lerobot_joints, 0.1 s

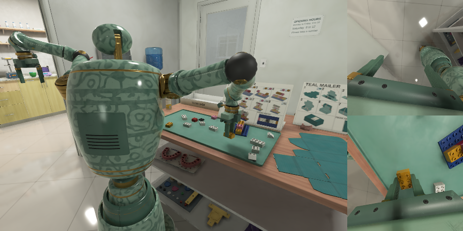R joints 78 140 -95 134 -112 73 -69, 141 -524 67, -1 0 -100, 67 -74 0, 30. L joints 124 12 63 99 13 136 8, 251 580 335, 0 0 -100, 0 -100 0, 110. Torso joints 245. Base. Camera -642 -295 453, 94 7 -34, 7 -100 -2
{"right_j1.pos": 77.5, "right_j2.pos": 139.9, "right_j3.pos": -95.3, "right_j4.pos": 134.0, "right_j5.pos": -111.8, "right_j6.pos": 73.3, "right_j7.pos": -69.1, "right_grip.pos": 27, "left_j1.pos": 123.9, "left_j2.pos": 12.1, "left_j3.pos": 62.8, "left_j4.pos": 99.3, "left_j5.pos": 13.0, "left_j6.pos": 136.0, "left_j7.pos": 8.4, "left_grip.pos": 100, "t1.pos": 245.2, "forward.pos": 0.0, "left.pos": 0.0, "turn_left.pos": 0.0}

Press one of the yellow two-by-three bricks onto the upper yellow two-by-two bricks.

{"right_j1.pos": 79.2, "right_j2.pos": 134.8, "right_j3.pos": -92.5, "right_j4.pos": 129.5, "right_j5.pos": -111.6, "right_j6.pos": 77.5, "right_j7.pos": -61.4, "right_grip.pos": 0, "left_j1.pos": 123.8, "left_j2.pos": 12.1, "left_j3.pos": 62.9, "left_j4.pos": 99.4, "left_j5.pos": 13.0, "left_j6.pos": 136.0, "left_j7.pos": 8.4, "left_grip.pos": 100, "t1.pos": 245.5, "forward.pos": 0.0, "left.pos": 0.1, "turn_left.pos": 0.0}
